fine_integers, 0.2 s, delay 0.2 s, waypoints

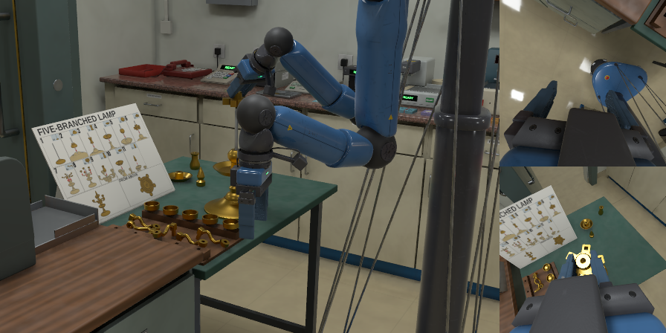R 475 -133 349, 61 -43 -67, -58 -82 -1, 30. L 277 419 186, 0 0 -100, 0 -100 0, 94. Base. Camera -34 1625 673, 25 -93 -28, -96 -26 2
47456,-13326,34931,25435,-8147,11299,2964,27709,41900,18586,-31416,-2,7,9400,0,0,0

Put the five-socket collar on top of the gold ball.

47398,-13349,34269,25357,-8202,11185,0,27672,41898,18571,-31416,-2,-2,9400,28,-17,5
